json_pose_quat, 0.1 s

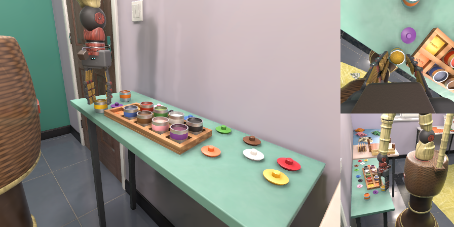R 404 96 53, -1 0 -100, 72 -69 0, 56. Camera 184 -646 275, 56 75 -35, 81 -59 4
{"arm": {"position": [0.404, 0.096, 0.053], "rotation": [0.001, 0.920, 0.393, -0.003], "gripper": 0.056}}

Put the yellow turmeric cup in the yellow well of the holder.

{"arm": {"rotation": [0.001, 0.919, 0.393, -0.001], "gripper": 0.045}}
